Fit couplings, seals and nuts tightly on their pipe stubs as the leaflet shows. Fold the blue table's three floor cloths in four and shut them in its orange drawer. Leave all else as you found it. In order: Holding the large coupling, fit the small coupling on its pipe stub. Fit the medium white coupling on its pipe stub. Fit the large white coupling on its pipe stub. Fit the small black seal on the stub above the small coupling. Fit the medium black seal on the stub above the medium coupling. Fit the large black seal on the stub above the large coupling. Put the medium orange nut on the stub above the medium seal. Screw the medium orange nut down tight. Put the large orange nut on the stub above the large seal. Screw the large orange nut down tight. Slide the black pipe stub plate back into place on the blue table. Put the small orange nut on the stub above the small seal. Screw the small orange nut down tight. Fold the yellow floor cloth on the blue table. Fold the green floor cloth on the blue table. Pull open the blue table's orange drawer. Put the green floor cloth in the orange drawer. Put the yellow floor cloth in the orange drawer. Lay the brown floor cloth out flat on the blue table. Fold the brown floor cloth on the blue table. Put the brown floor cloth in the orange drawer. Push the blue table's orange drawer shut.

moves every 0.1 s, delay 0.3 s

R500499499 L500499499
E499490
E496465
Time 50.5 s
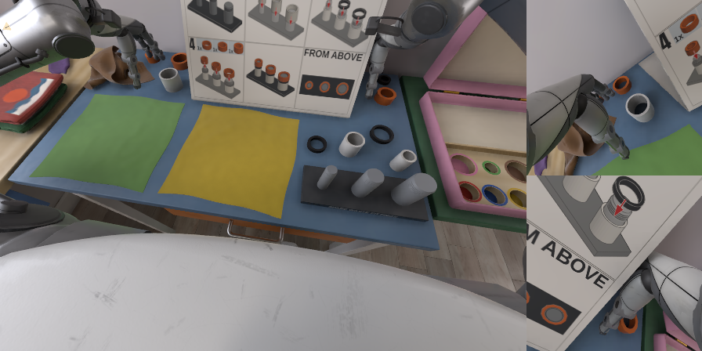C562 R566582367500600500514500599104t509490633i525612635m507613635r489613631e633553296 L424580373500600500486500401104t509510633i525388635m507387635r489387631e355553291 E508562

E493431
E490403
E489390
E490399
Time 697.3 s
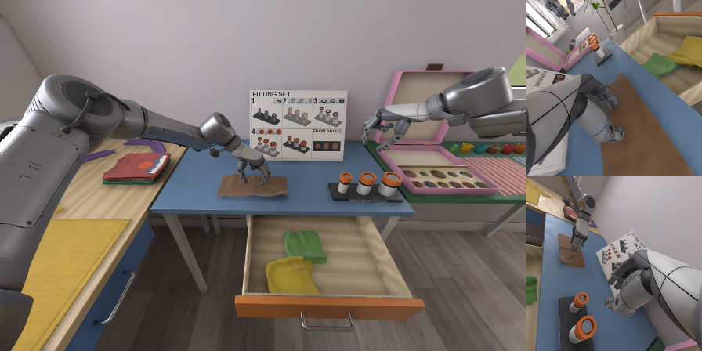C538 R583570381481597516426476563026t515530634i525572635m507572635r490544571e632504278 L490615390502600500400502503046t513480634i526418635m507418635r489456571e419529330 E500538

L499504499
L499502499
hold
hold
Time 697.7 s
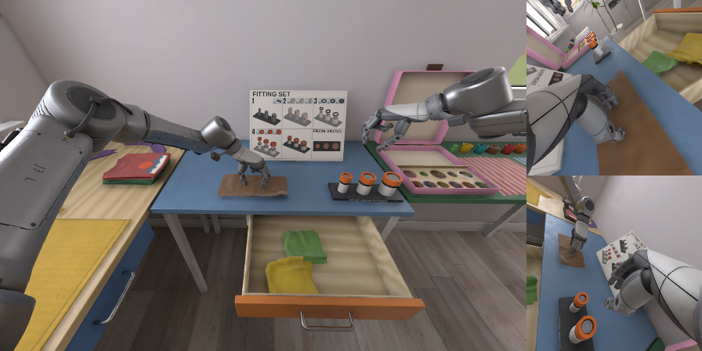C538 R583570381481597516426475563026t515530634i525572635m507572635r490544571e632504278 L490618390502600500400502503046t513480634i526418635m507418635r489456571e420532330 E500538

Lt500498500i500502500m500502500
Lt500497500i500501500m500501500
Lt500493499i500503500m500503499r500500498
Lr500500497
Lt500494499m500503499r500500497
Lt500496500i500502500m500502500r500500497
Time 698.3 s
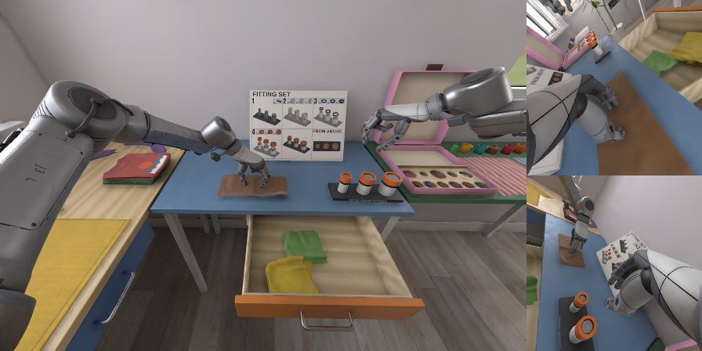C538 R583570381481597516426475563026t515530634i525572635m507572635r490544571e632504278 L490618391501600500400501503044t514479634i526419635m507419635r489456571e420532330 E500538

Lt500497500i500503500r500500497
Lt500497500m500502501r500500497
Lt500497499i500503499m500502500r500499497
Lt500496500m500502500
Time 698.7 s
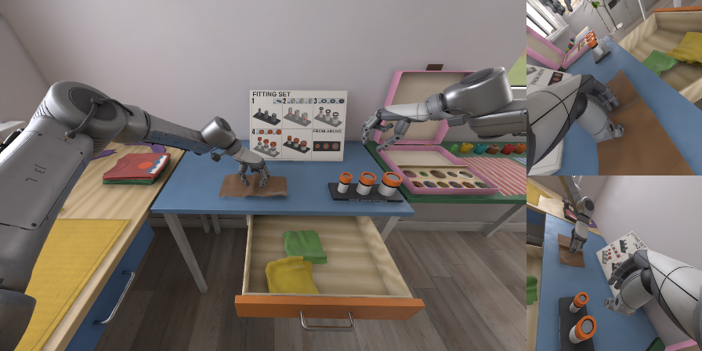C538 R583570381481597516426475563026t515530634i525572635m507572635r490544571e632504278 L490618391502600500400502503036t515474634i526421635m507423634r489456567e420532330 E500538

Lt500497500i500502500m500502500
Lt500498500
Lt500497500i500502500m500502500
Li500503500
Lt500497500m500502500
Lt500497500i500502500m500502500
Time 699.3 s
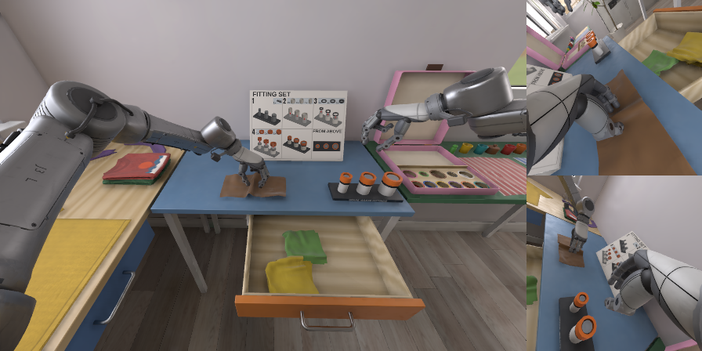C538 R583570381481597516426475563026t515530634i525572635m507572635r490544571e632504278 L490618391502600500400502503028t515470634i526425635m507426635r489455564e420532330 E500538

Li500502500m500502500
Lt500497500i500502500m500502500
Lt500497499i500503499m500502499
Lt500496499m500502499
Lt500497499i500502500m500502500
Lt500498500
hold
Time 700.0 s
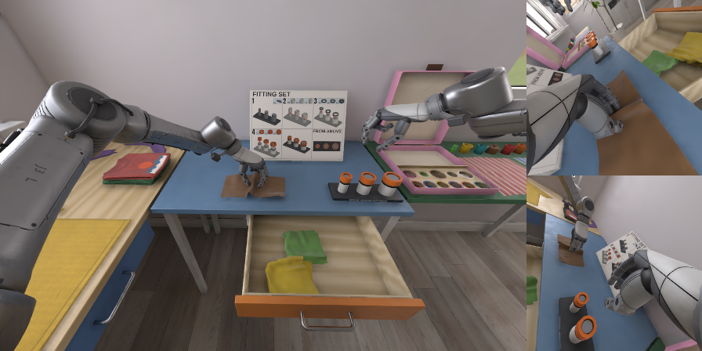C538 R583570381481597516426475563026t515530634i525572635m507572635r490544571e632504278 L490618391502600500400502503020t516466633i526430635m507430634r489455564e420532330 E500538

Li500501500m500501500
Lt500497499i499502499m500502499
Lt500493498i499504499m500504499r500499499
Lt500493498r500499498
Lt500495499i500503500r500499498
Lt500496499m500502499r500499498
Lt499496499i500503499m500502499
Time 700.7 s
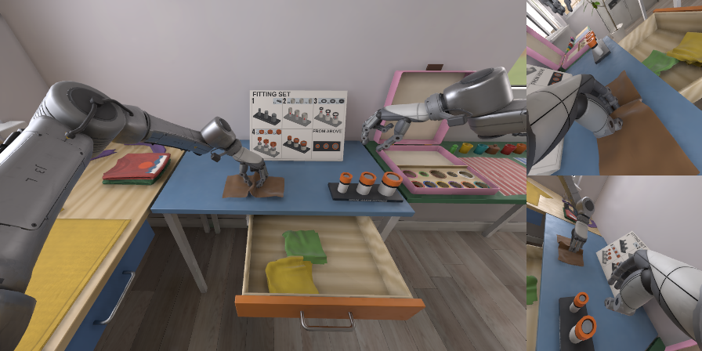C538 R583570381481597516426475563026t515530634i525572635m507572635r490544571e632504278 L490618390502600500400502503012t517462632i525433634m507434634r489455563e420532330 E500538

Lt499497499i500503499m500503499
Lt499497500
Lt499498500i500502500
Lt499498500
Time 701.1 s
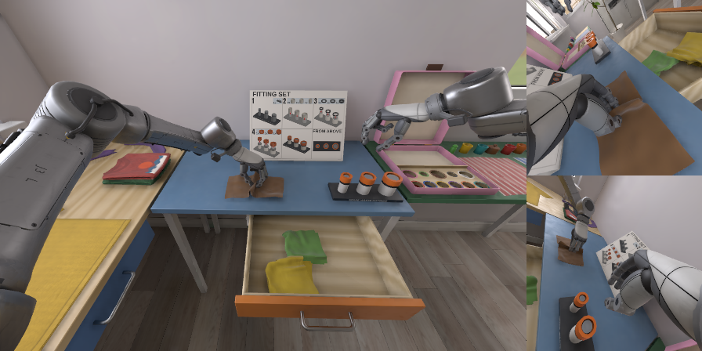C538 R583570381481597516426475563026t515530634i525572635m507572635r490544571e632504278 L490618390502600500400502503006t518457632i525435634m507436633r489453561e420532330 E500538

Lt499497499i500503500m500502500
Lt499497499
Lt499497499i499503499m500502500
Lt499497499m500502500
Lt499497500
Lt499497500i500502500
Lt499497499m500502499
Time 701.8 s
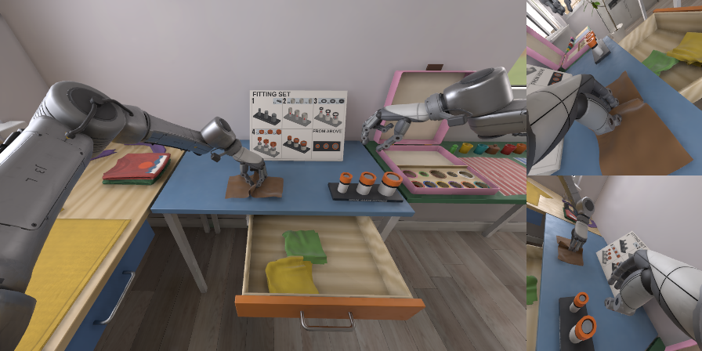C538 R583570381481597516426475563026t515530634i525572635m507572635r490544571e632504278 L490618390502600500400502503001t518455632i525437634m507438633r489453561e420532330 E500538

Lt500496498i500503499m500503499
Lt500496498i500504499
L499497499t500496499
L499494499t500496499
L499491499t500495498
L499489499t500495498m499503499
L499487499t500495498
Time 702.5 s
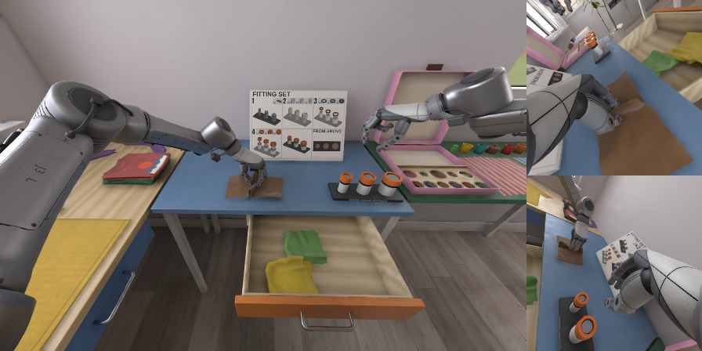C538 R583570381481597516426475563026t515530634i525572635m507572635r490544571e632504278 L490618390502600500400502503000t518455632i525439634m507439634r489453561e420532330 E500538

L499485498t500495498
L499480498500500501500t500495498
L500476498t500495498
L500474498t500495498
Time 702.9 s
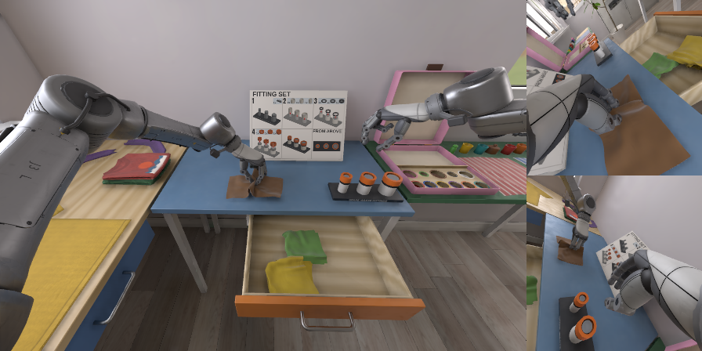C538 R583570381481597516426475563026t515530634i525572635m507572635r490544571e632504278 L490614390502600500400502503000t518455632i525439634m506440634r489453561e419529330 E500538

L500473498t500495498
L499473498t500495498
L499473498t500495498
L499473498t500495499
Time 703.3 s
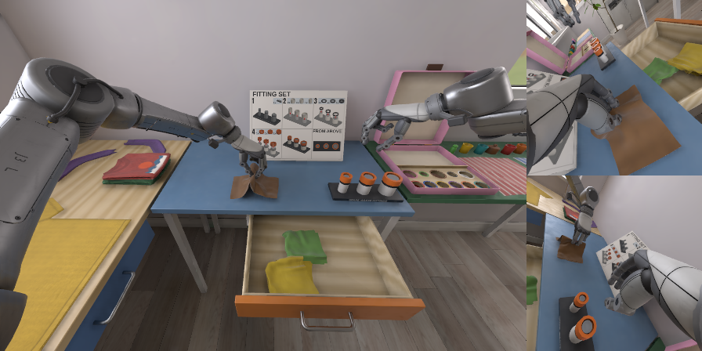C538 R583570381481597516426475563026t515530634i525572635m507572635r490544571e632504278 L490605390501600500400501503000t518455632i525439634m506440634r489453561e419523328 E500538

L499474498t500495499
L500475496t500495498
L501477495500499501500t500495498e501491497
L503480492t500495498e500492497
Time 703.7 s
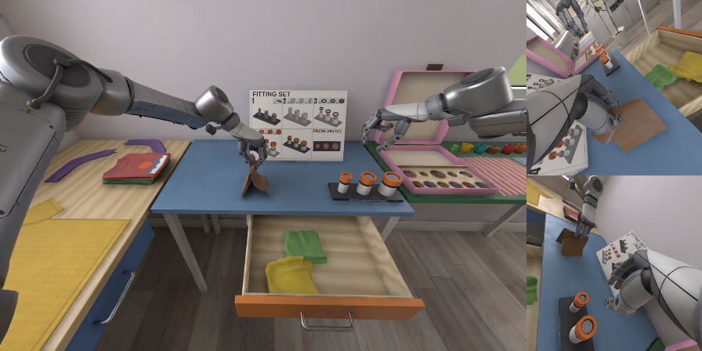C538 R583570381481597516426475563026t515530634i525572635m507572635r490544571e632504278 L490594390501600500400501503000t518456632i525439634m506440634r489453561e419517326 E500538

L505483488t500495498
R499499499 L508488481500500501500t500495498
L512492475500500502500t500495498
L515497471500500502500t500495498
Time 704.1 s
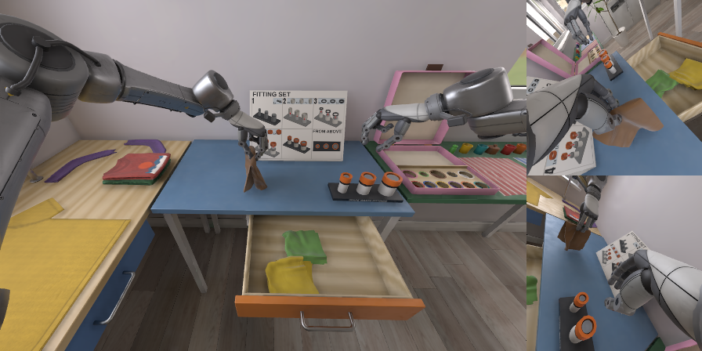C538 R583570381481597516426476563026t515530634i525572635m507572635r490544571e632504278 L491585388500600500400500502000t518455632i525439634m506440634r489453561e418511324 E500538

L516499469500500502500t500495498
L516500469499500502500t500495498
L515500469499499502500t500495498
L516500469500499502500t500495498
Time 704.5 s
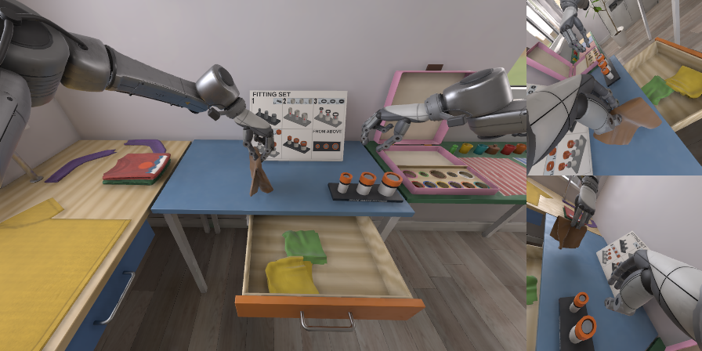C538 R583570381481597516426475563026t515530634i525572635m507572635r490544571e632504278 L496582379497600500400497502000t518455632i525439634m506440634r489453561e418505321 E500538

L516500468500500502500t500495498
L516500468500500502500t500495498
L516501468500500502500t500495498
L516502468500500502500t500495498
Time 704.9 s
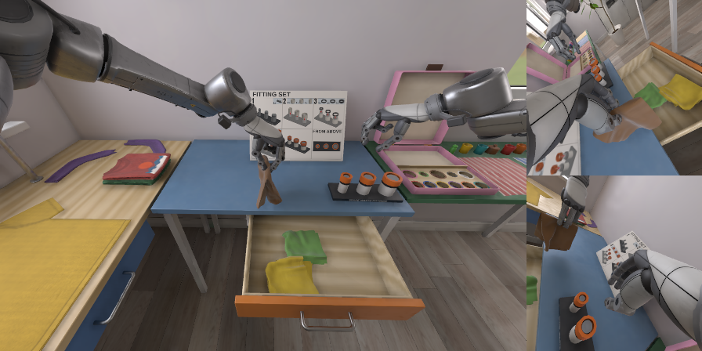C538 R583571381481597516426476563026t515530634i525572635m507572635r490544571e632504278 L503582366494600500400494501000t518455632i525439634m506440634r489453561e420498317 E500538

L516503469500500502500t500495498
L515505470500500503500t500495499
L514507471500500503500t500495499
L513508471500500503500t500494498
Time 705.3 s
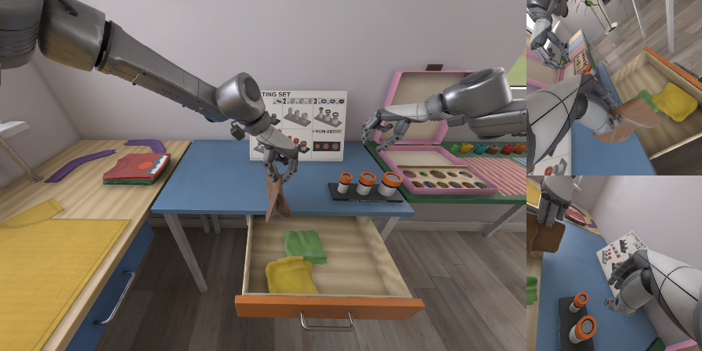C538 R583571381481597516426476563026t515530634i525572635m507572635r490544571e632504278 L510583353490600500400490501000t518455632i525439634m506440634r489453561e425492315 E500538

L513508471500500503500t500495498
L513509471500500503500t500495498
L514510471500500503500t500495498
L513510472500500503500t500495498
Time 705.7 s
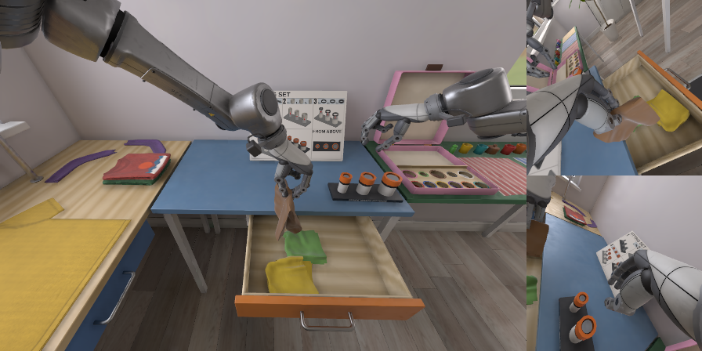C538 R583571381481597516426476563026t515530634i525572635m507572635r490544571e632504278 L516586341486599500401486501000t518455632i525439634m506440634r489453561e432487312 E500538

L513510472500500503500t500495498
L512511472499500504500t500495498
L512512474500500504500t500495498
L510514480500500504500t500495498
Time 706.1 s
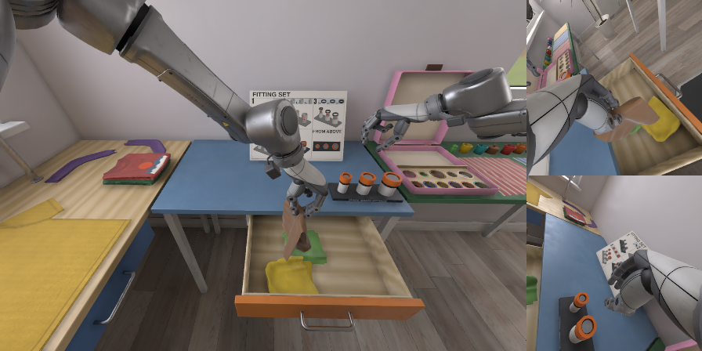C538 R583571381481597516426476563026t515530634i525572635m507572635r490544571e632504279 L522590330481598500402481501000t518455632i525439634m506440634r489453561e442483310 E500538

L507516486500500504500t500495498
L503518492500500504500t500495498
L502518496500500504500t500495498
L501519498500500505500t500495498
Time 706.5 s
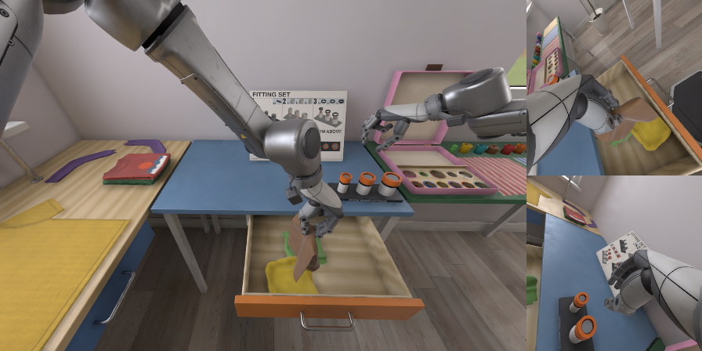C538 R583571381481597516426475563026t515530634i525572635m507572635r490544571e632504279 L527596320475597500403475501000t518455632i525439634m506440634r489453561e454481307 E500538

L501518499500500505500t500495498
L500512499t500495498
Lt500495498
Lt500495498
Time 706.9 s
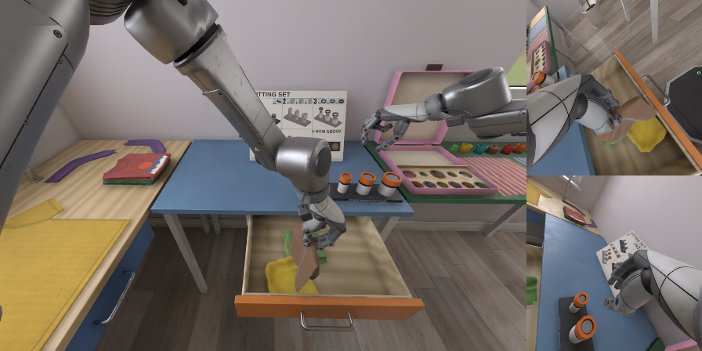C538 R583571381481597516426476563026t515530634i525572635m507572635r490544571e632504279 L528604318468595500405468501000t518455632i525439634m506440634r489453561e464484307 E500538

L499498499501500500500t500495498
Lt500495499
Lt500495499
Lt500494498
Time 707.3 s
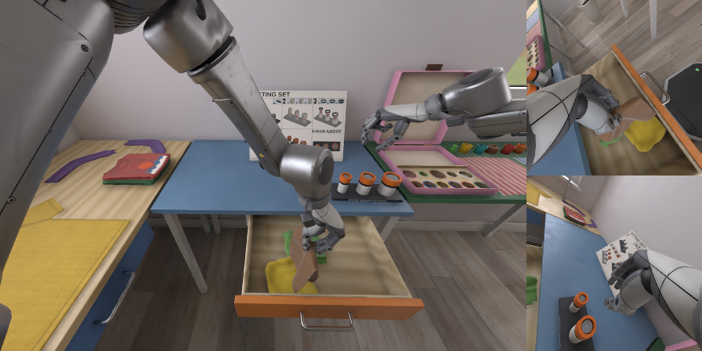C538 R583571381481597516426476563026t515530634i525572635m507572635r490544571e632504279 L528607318466594500406466501000t518455632i525439634m506440634r489453561e466485308 E500538

Lt500495498
Lt500495498
Lt500495498
Lt500495498
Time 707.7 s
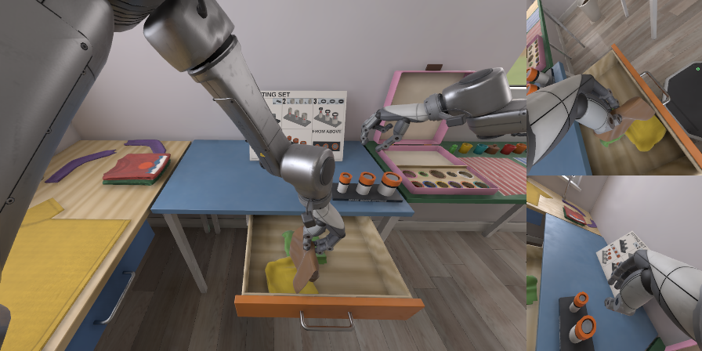C538 R583571381481597516426475563026t515530634i525572635m507572635r490544571e632504279 L528607318466594500406466500000t518455632i525439634m506440634r489453561e467485307 E500538

Lt500495498
Lt500495498
Lt500495498
Lt500495498
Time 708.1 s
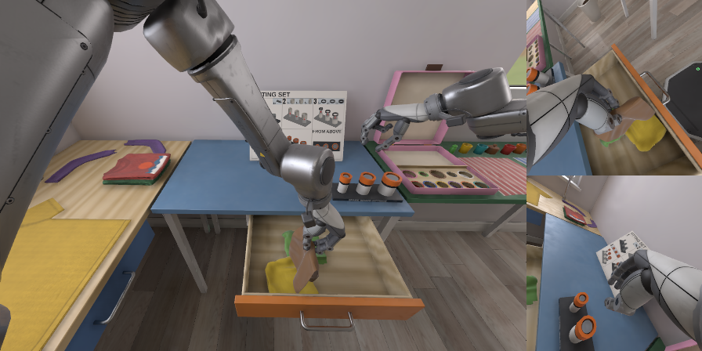C538 R583571381481597516426475563026t515530634i525572635m507572635r490544571e632504279 L528607318466594500406466500000t518455632i525439634m506440634r489453561e467485307 E500538

Lt500495498
Lt500495498
Lt500495498
Lt500495498
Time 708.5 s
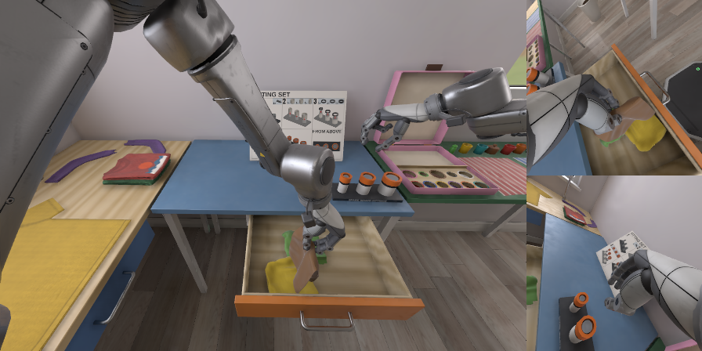C538 R583571381481597516426475563026t515530634i525572635m507572635r490544571e632504279 L528607318466594500406466500000t518455632i525439634m506440634r489453561e467485307 E500538

Lt500495498
Lt500495498e495508508
Lt500495498e489512513
L499500500500500500500t500495498e486515516
Lt500495498e486517517
Lt500495499e484518518
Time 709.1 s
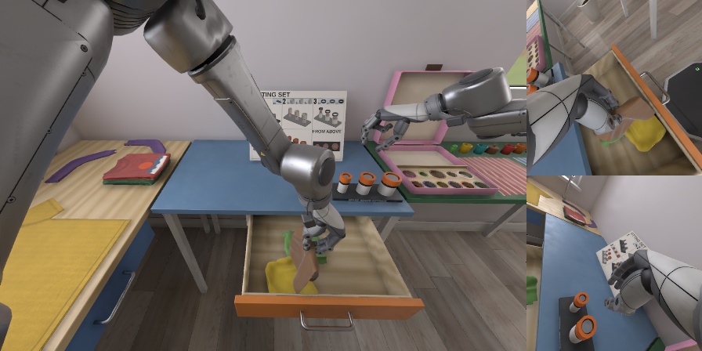C538 R583570381481597516426475563026t515530634i525572635m507572635r490544571e632504279 L528607318466594500406466501000t518455632i525439634m506440634r489453561e466486308 E500538

Lt500495499e483521518
Lt500494498e482524519
L500501501500500501500t500495498e488522516
L501505504500500502500t500495498e501515509
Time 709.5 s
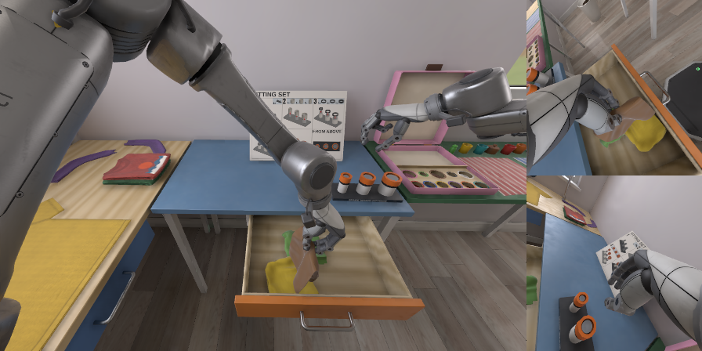C538 R583571381481597516426475563026t515530634i525572635m507572635r490544571e632504279 L528607318466594500406466501000t518455632i525439634m506440634r489453561e460491314 E500538

L502509505500500503500t500495498
L502512504500500504500t500495498
L502514502500500504500t500495498
L502515500500500504500t500495498
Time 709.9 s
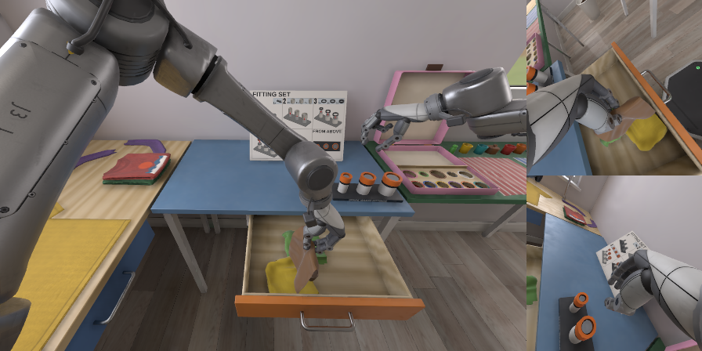C538 R583570381481597516426476563026t515530634i525572635m507572635r490544571e632504278 L529609319464593500407464500000t518455632i525439634m506440634r489453561e456498319 E500538

L504514499501500504500t500495498
L506513499501500504500t500495498
L509510499t500495498
L512508499500500502500t500495498
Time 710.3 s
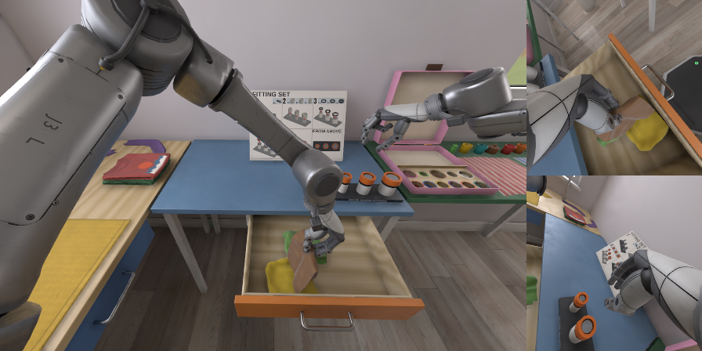C538 R583570381481597516426476563026t515530634i525572635m507572635r490544571e632504278 L530615320459591500409459501000t518455632i525439634m506440634r489453561e461502320 E500538

L514507499t500495498
L515506498500501501500t500495498
L515506498501500501500t500495498
L515506499501500502500t500495498
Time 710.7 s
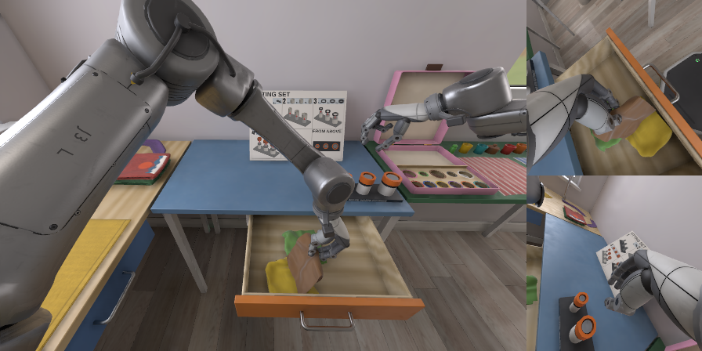C538 R583570381481597516426476563026t515530634i525572635m507572635r490544571e632504279 L534619320455589500411455500000t518455632i525439634m506440634r489453561e469505320 E500538

L515507499t500495498
L515507498500500501500t500495498
L514509498t500495498
L514511498t500495499e510522504
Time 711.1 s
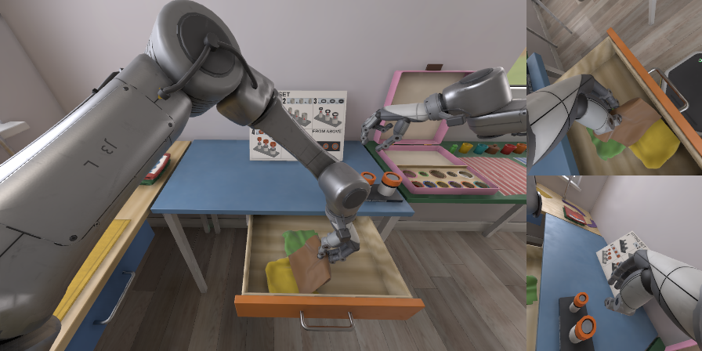C538 R583570381481597516426476563026t515530634i525572635m507572635r490544571e632504279 L540622320452588500412452501000t518455632i525439634m506440634r489453561e476509319 E500538

L514512498t500495499e507527507
L514513498t500494498e507528506
L514513499t500495498e508529505
L515513498t500495498e507529504
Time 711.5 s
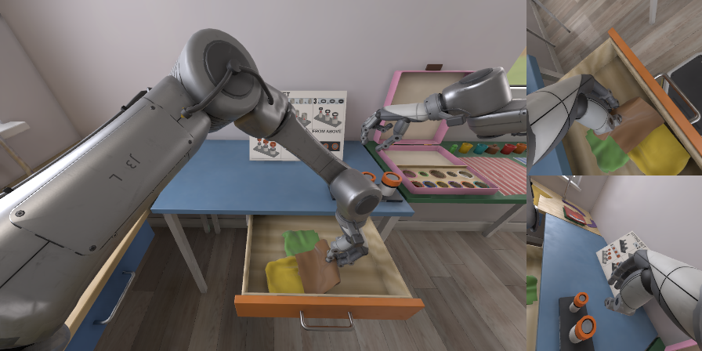C538 R583570381481597516426475563026t515530634i525572635m507572635r490544571e632504279 L547627320451587500413451501000t518455632i525439634m506440634r489453561e482515319 E500538

L515512498t500495498e507528503
L514513498t500495498e507528502
L510509498t500495498e507523501
L505504498t500495498
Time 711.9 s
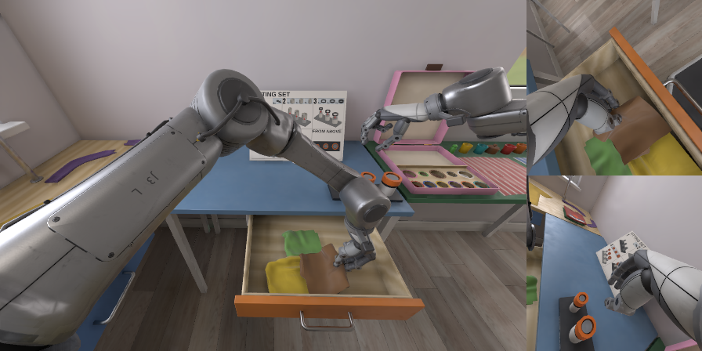C538 R583570381481597516426475563026t515530634i525572635m507572635r490544571e632504279 L553632319451587500413451500000t518455632i525439634m506440634r489453561e484526321 E500538

Lt500495498
Lt500495498
Lt500495498
L501501499500501500500t500495498
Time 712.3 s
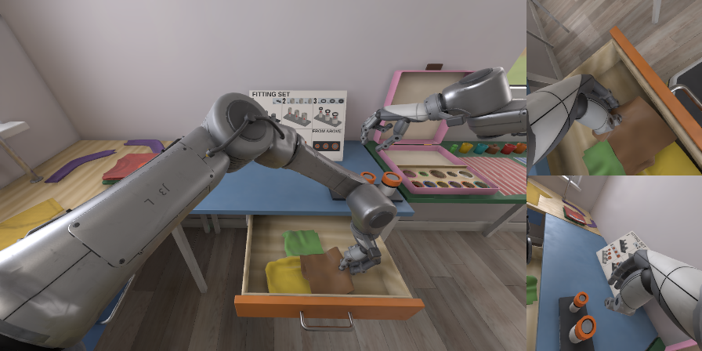C538 R582570381481597516426475563026t515530634i525572635m507572635r490544571e632504278 L557636319451587500413451501000t518455632i525439634m506440634r489453561e486534321 E500538

L505504499500502499500t500495498e502514501
L509507498500503498500t500495498e503520501
L510508498500504498500t500495498e505522500
L510507498500504498500t500495498e505519499
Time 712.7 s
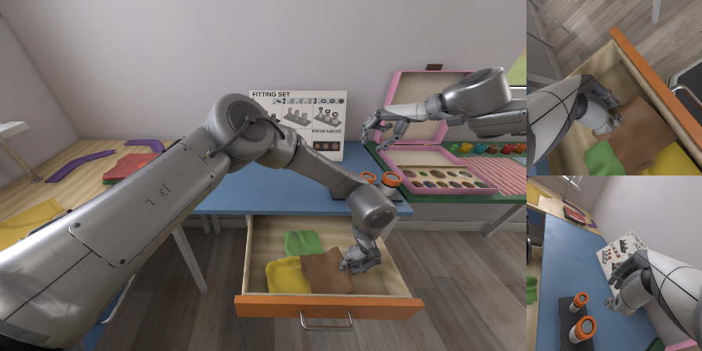C538 R583570381481597516426475563026t515530634i525572635m507572635r490544571e632504279 L558636319452588501413452501000t518455632i525439634m506440634r489453561e487534321 E500538

L509507499501504498500t500495498e504518499
L509507498501504498500t500495498e502520500
L509507498500504498500t500495498e504520499
L508505499t500495499e504517498
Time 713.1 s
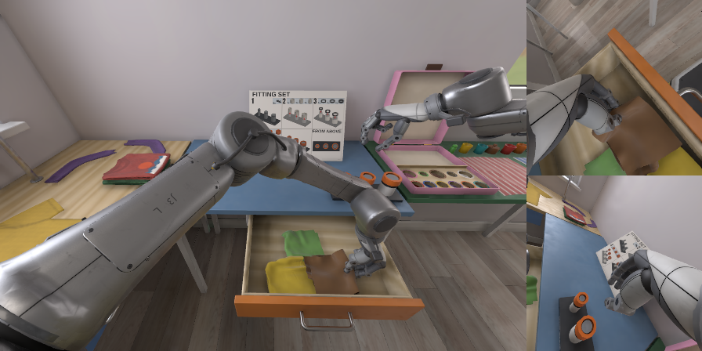C538 R582570381481597516426475563026t515530634i525572635m507572635r490544571e632504279 L562640319454589503411454506000t518455632i525439634m506440634r489453561e488541322 E500538

L504503499500501499500t500495499e503510498
Lt500494498e499504499
Lt500495498
Lt500495498
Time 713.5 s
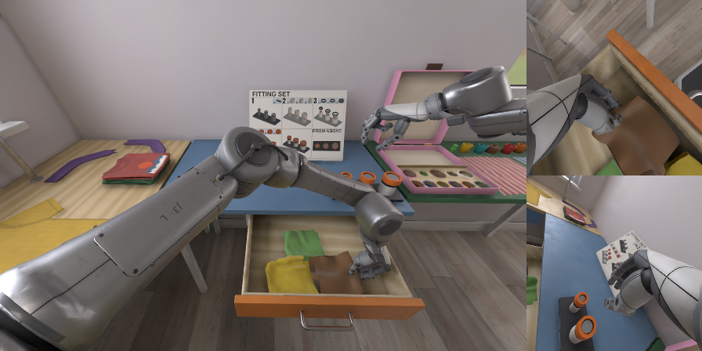C538 R582570381481597516426475563026t515530634i525572635m507572635r490544571e632503278 L566642319456590505411456510000t518455632i525439634m506440634r489453561e489547321 E500538

Lt500495498
Lt500495498
Lt500495498
L498498499t499498500i499501500m500501500r500501502
L497498499t499504501i500498501m501498501r500501506e496505501
L496498500t498511502i500493501m501492501r500504508e496509503
L496498500t499508502i501497501m500496501r500502508e495507502
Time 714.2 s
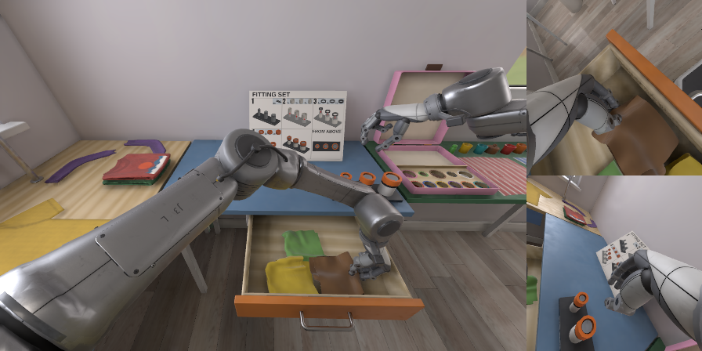C538 R582571381481597516426475563026t515530634i525572635m507572635r490544571e632504279 L566643319456590505411456510000t518455632i525439634m506440634r489453561e489549321 E500538

L496498500t499507501i500496501m500495501r500501505e495506502
L496496500t500502500i500499500m500499500e498500501
L496499499t499505500i500495500m500495500e499503501
Lt499507500i500493500m500493500
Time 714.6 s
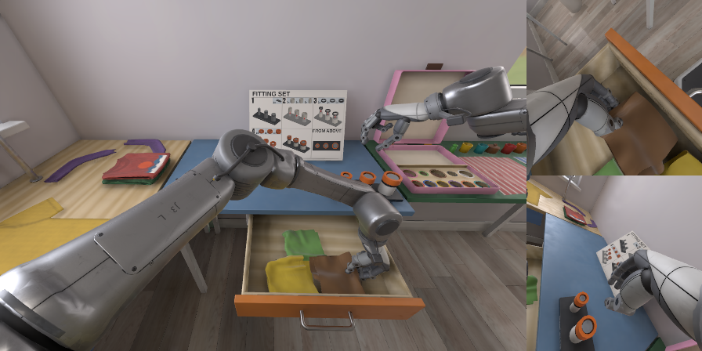C538 R583570381481597516426476563026t515530634i525572635m507572635r490544571e632504278 L565642319456590505411456510013t516464634i525434635m507434635r489457569e487550322 E500538

L502499498i500494500
L507496498
L509497497
L509497497e506507495
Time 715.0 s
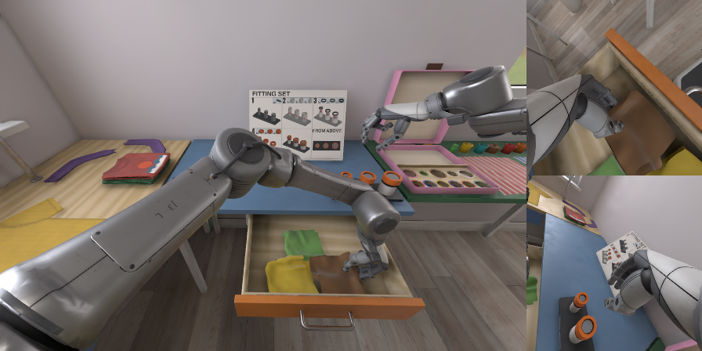C538 R582570381481597516426476563026t515530634i525572635m507572635r490544571e632503278 L564641319456590505411456510024t515469634i526429636m507429635r489456571e486549323 E500538

L506493498500500498500e501505499
L503488498500500495500e494501504
L500485499500500494500e489495506
L499483499499500493500
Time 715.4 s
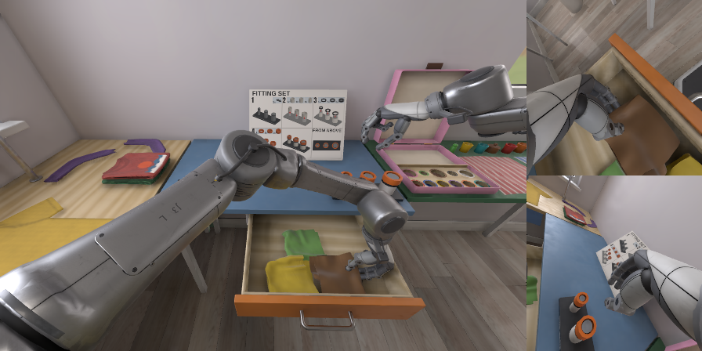C538 R582570381481597516426475563026t515530634i525572635m507572635r490544571e631503278 L568640318456590505411456510030t515472634i526426636m507426635r489456571e489550321 E500538

L497480500499500492500
L495478501499500492500
L494474501499500490500
L492473501498500489500
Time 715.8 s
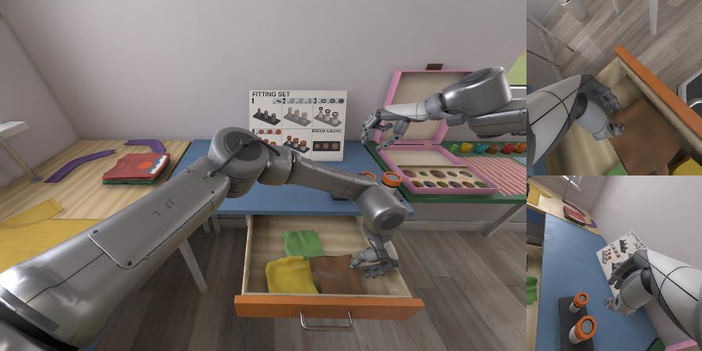C538 R582570381481597516426475563026t515530634i525572635m507572635r490544571e632504279 L569636318463593504408463510030t515472634i526426636m507426635r489456571e485548323 E500538

L491472501498500489500
L492474501498500490500
L495483500499500494500
hold
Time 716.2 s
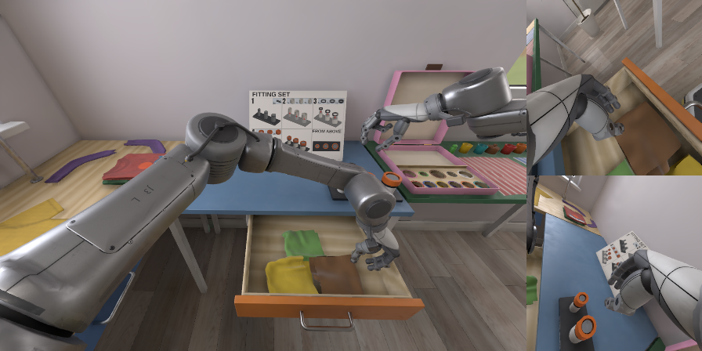C538 R582570381481597516426475563026t515530634i525572635m507572635r490544571e632504279 L567626319477597503403477511030t515472634i526426636m507426635r489456571e474543328 E500538

hold
L499499499
L498497500t500501500i500499500m500499500
L493486502500500498500t499504500i500496500m500496500
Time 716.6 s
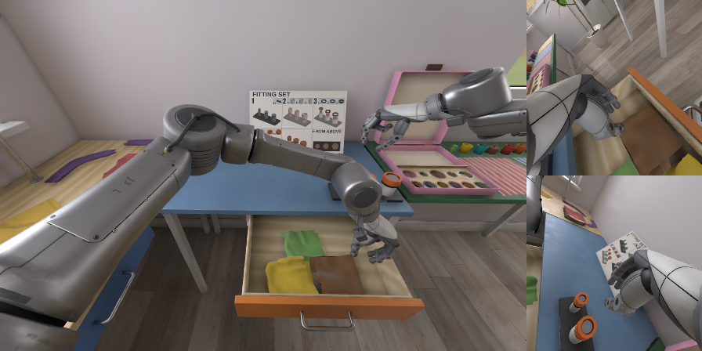C538 R583570381481597516426475563026t515530634i525572635m507572635r490544571e632504278 L566619319486599502402486511030t515472634i526426636m507426635r489456571e467541330 E500538

L488475505500500496500t499507500i500492500m500493500
L485470506499501495500t498510500i500490500m500490500
L484470506499501496500t498511500i500490500m500489500
L483472507499501496500t498511500i500490500m500489500
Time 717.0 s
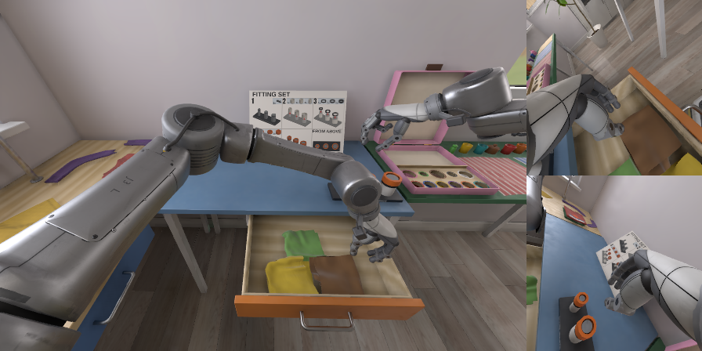C538 R583571381481597516426475563026t515530634i525572635m507572635r490544571e632504278 L565617319487599502402487511033t515474634i526425636m507425635r489456571e465540331 E500538

L482474509499501496500t498511500i500489500m500490500
L477477512499500496500t498511500i500489500m500490500
L473479515500499497500t498510500i500489500m500490500
L468483518500499497500t498510499i500490500m500489500
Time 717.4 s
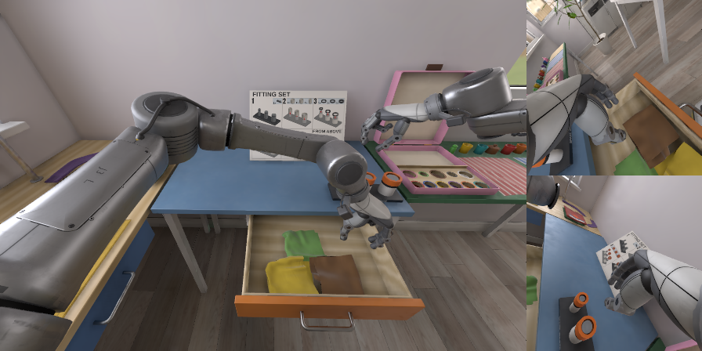C538 R583570381481597516426475563026t515530634i525572635m507572635r490544571e632504278 L559605323494600501401493512059t512487634i526412636m507411636r489456571e454536332 E500538

L466487519499499497500t498510499i500490500m500489500
L464489520499499498500t498510499m500490500
L464489521500499498500i500495499
L464488521500498498500
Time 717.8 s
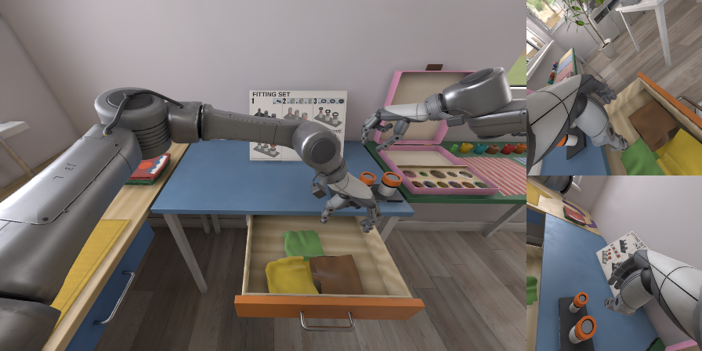C538 R583570381481597516426475563026t515530634i525572635m507572635r490544571e632504278 L549596329499600501401499512087t510500634i526397636m507398636r489456571e440534333 E500538

L464488521499498498500
L464489521499499498500
L464489521500499497500
L464489521500499498500
